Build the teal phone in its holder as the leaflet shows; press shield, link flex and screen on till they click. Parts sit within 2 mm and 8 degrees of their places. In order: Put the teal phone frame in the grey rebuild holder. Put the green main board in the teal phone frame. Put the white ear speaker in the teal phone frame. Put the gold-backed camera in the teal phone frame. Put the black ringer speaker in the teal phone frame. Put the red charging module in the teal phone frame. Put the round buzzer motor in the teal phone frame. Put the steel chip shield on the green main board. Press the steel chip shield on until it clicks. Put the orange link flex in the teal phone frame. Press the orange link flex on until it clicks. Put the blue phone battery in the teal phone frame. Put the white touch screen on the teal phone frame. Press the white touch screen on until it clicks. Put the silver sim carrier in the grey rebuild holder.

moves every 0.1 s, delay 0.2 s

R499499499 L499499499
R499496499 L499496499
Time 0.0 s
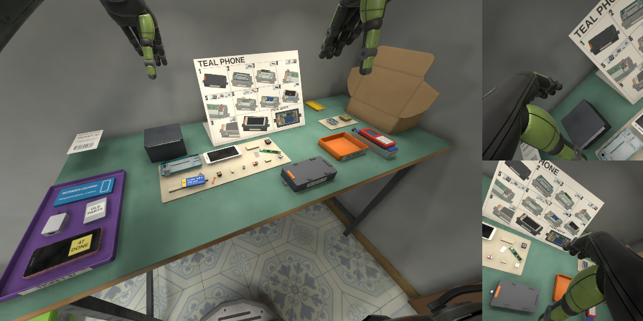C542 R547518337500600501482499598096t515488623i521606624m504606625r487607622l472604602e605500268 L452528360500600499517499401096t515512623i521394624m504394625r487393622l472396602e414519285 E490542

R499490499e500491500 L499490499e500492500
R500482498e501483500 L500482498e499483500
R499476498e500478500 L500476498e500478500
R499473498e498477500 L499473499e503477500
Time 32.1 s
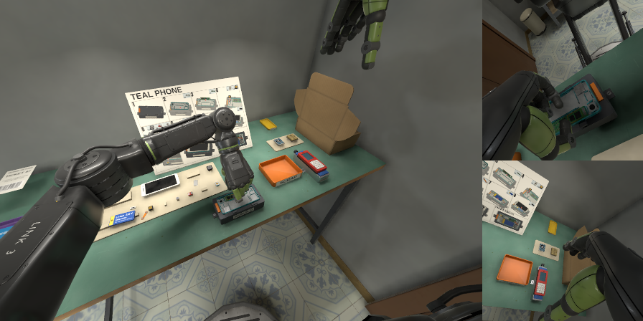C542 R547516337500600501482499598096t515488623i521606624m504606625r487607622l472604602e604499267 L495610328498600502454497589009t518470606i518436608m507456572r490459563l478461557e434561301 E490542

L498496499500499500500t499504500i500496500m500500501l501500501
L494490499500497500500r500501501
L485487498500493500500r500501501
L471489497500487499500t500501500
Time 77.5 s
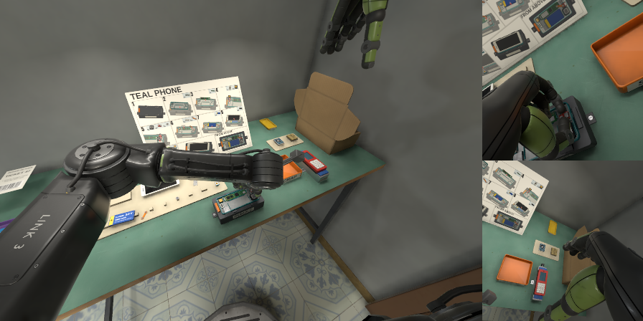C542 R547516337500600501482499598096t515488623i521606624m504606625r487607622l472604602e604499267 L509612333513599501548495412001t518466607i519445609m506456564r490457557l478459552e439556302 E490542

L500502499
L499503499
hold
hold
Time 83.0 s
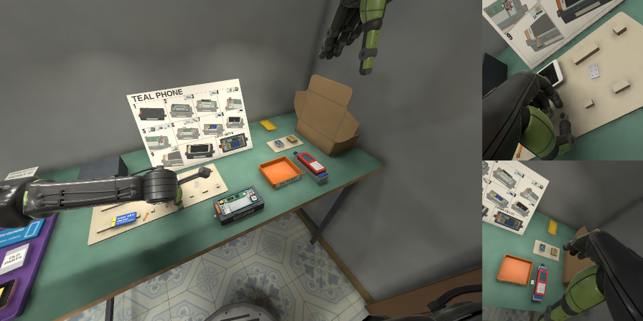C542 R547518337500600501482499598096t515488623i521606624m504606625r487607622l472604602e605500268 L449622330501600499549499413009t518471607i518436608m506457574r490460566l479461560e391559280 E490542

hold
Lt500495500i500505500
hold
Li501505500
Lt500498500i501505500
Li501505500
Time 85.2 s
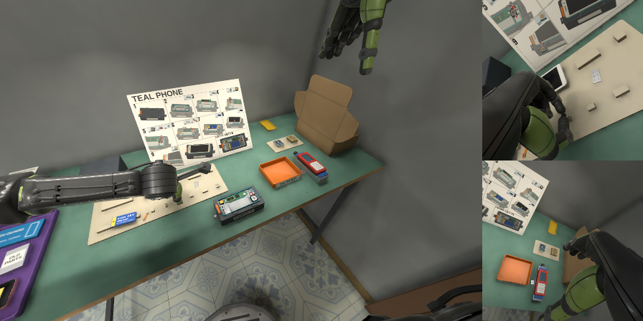C542 R547518337500600501482499598096t515488623i521606624m504606625r487607622l472604602e606500268 L453615330501600499549499413000t517465606i519445608m507457569r491459561l478460555e393556282 E490542

L557481504499502500500e549491532
L562487505499502500500e553495530
L562492505500502500500e555496525
L562496505500502499500
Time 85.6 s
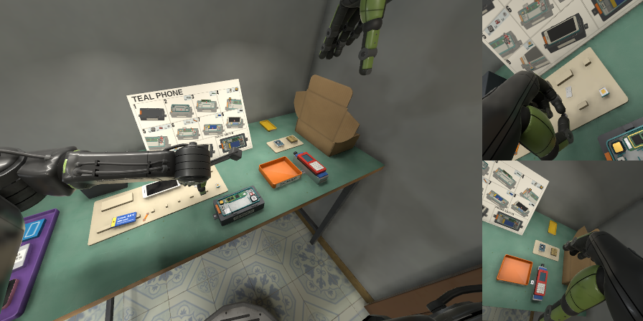C542 R547518337500600501482499598096t515488623i521606624m504606625r487607622l472604602e605500267 L476607333500600498548498412000t517465606i519445608m507457569r491459561l478460555e413552294 E490542

L559501504
L550508504500501499500
L538513503
L521515501501501500500
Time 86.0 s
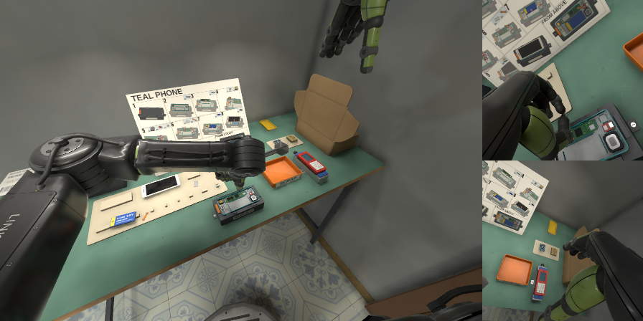C542 R547518337500600501482499598096t515488623i521606624m504606625r487607622l472604602e605500267 L501607335501600498546498411000t517465606i519445608m507457569r491459561l478460555e436553302 E490542

L508514500e510505501
L501508500
hold
hold
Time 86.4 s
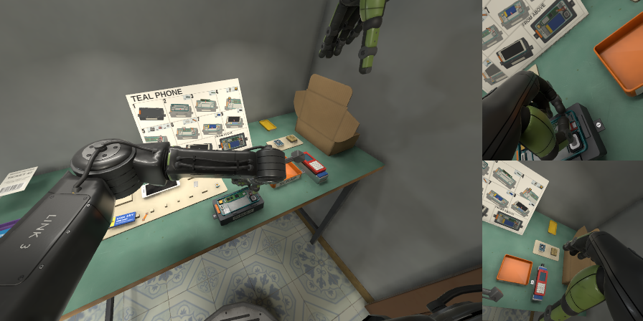C542 R547518337500600501482499598096t515488623i521606624m504606625r487607622l472604602e605500267 L507614336500600498545498411000t517465606i519445608m507457569r491459561l478460555e443556302 E490542

hold
L499499499
L498501499500500499500
L498502498
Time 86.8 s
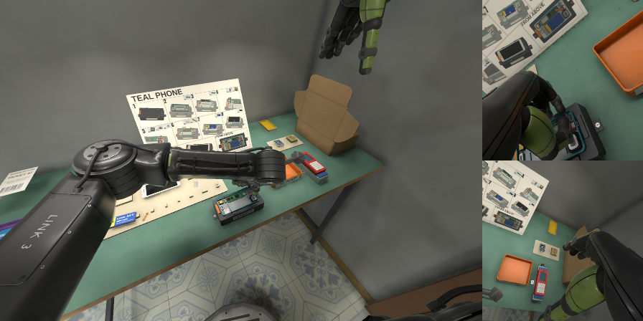C542 R547518337500600501482499598096t515488623i521606624m504606625r487607622l472604602e605500267 L508614336501600498545498411000t517465606i519445608m507457569r491459561l478460555e443556302 E490542

L498501498
L499501499
hold
L500501499
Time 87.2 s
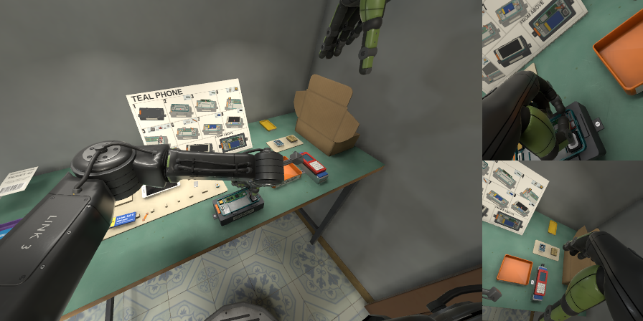C542 R547518337500600501482499598096t515488623i521606624m504606625r487607622l472604602e605500267 L507615336501600498545498411000t517465606i519445608m507457569r491459561l478460555e442557302 E490542

L499502499e501506500
L499502499e501507500
L499499499e500498500
Le501497500
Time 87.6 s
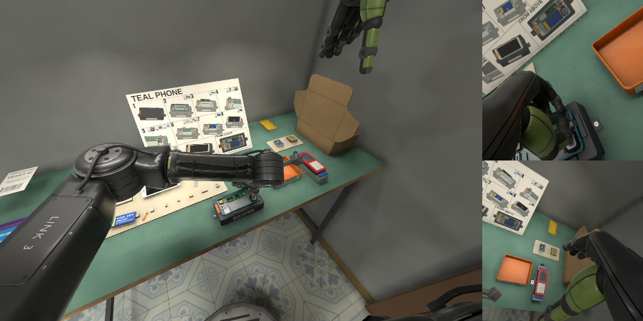C542 R547517337500600501482499598096t515488623i521606624m504606625r487607622l472604602e605500267 L507615336501600498545498411000t517466607i519445607m507457569r491459561l478460555e442558302 E490542

hold
hold
hold
hold
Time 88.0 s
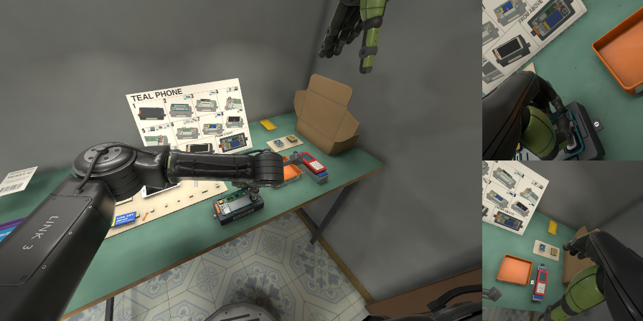C542 R547518337500600501482499598096t515488623i521606624m504606625r487607622l472604602e605500267 L507615336501600498545498411000t517465607i519445608m507457569r491459561l478460555e442557302 E490542

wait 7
L498499498
hold
hold
hold
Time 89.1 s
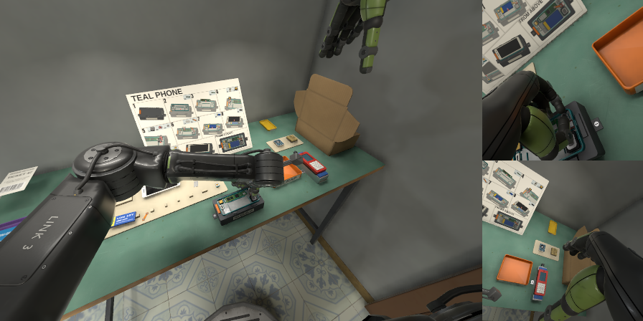C542 R547518337500600501482499598096t515488623i521606624m504606625r487607622l472604602e605500267 L507615336501600498545498411000t517465607i519445608m507457569r491459561l478460555e442557302 E490542

hold
Lt500499499i500501499
Lt500499500i500501500
Lt500502500i500498500
Lt500504500i499496500
Lt500503500
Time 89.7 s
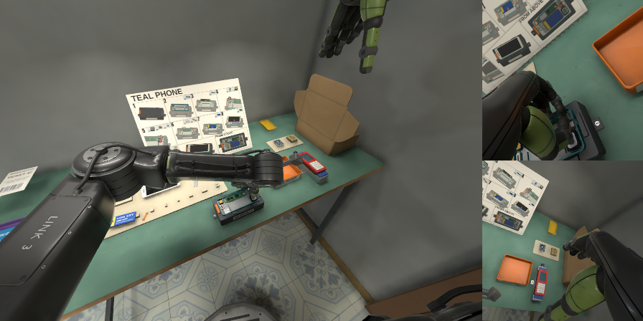C542 R547518337500600501482499598096t515488623i521606624m504606625r487607622l472604602e605500267 L507615336501600498545498411000t517466607i519445608m507457569r491459561l478460555e442557302 E490542

Lt500501500i500498500
L500498499t500499500
L499496499
L499492499i499498500m500500502r500500501l500500501
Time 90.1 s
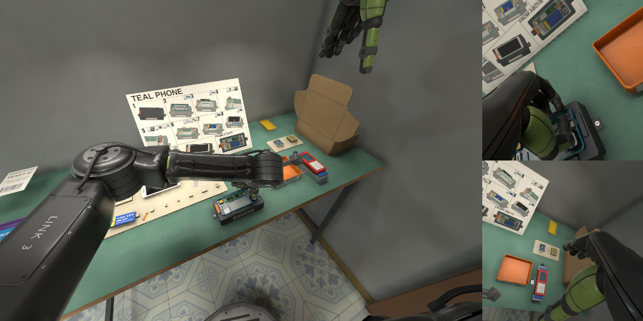C542 R547518337500600501482499598096t515488623i521606624m504606625r487607622l472604602e605500267 L507615336501600498545498411004t517468607i518442608m507457569r491459561l478460555e442557302 E490542

L499488499m500500504r500500502l500500502
L499489498t500499500m500500504
Li500499500r500500502l500500502
Lm500500502r499500502
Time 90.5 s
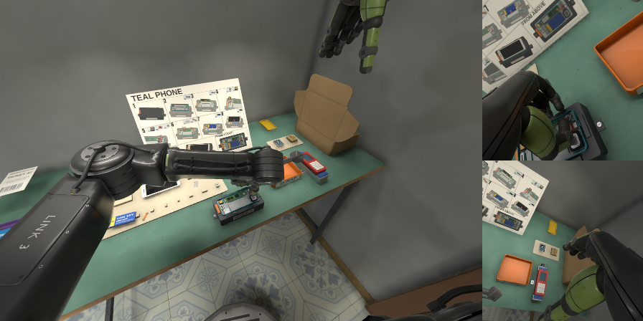C542 R547518337500600501482499598096t515488623i521606624m504606625r487607622l472604602e605500267 L507612336501600498545498411004t517467606i518440608m507457571r491459563l478460556e442555302 E490542

hold
Lr500500502l500500501
L498494500500502500500t500505500i499496500
L497485500500504500500r500501501
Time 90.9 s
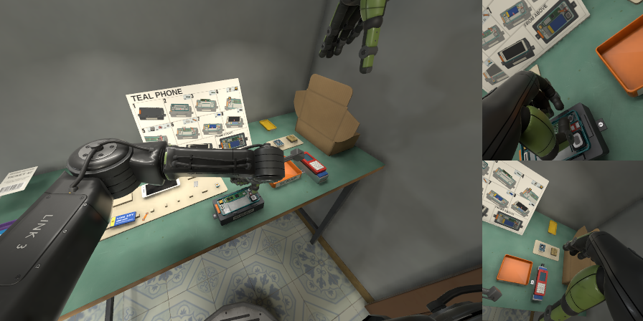C542 R547518337500600501482499598096t515488623i521606624m504606625r487607622l472604602e605500267 L507611336501600498545498411003t517467607i518439608m507457574r490459565l478460558e442555302 E490542

L492477501500508500500t500504500l501501501
L484473503500516500500
L477474505500524500500
L472478507500529500500e451487488
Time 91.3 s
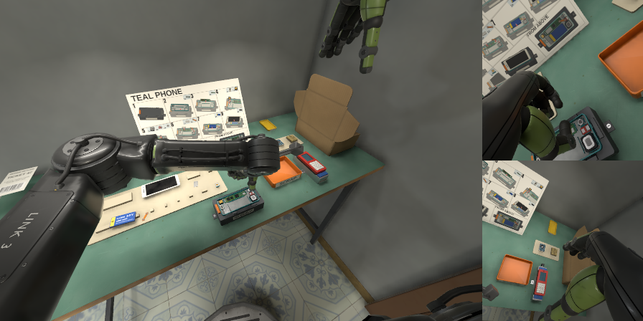C542 R547518337499600501482499598096t515488623i521606624m504606625r487607622l472604602e604500267 L503603337501600498532498405010t517471606i517435608m507457574r490460566l479461559e434551301 E490542

L471485507500531500500
L471490507501532500500
L472497507500531500500
L471500507500531500500
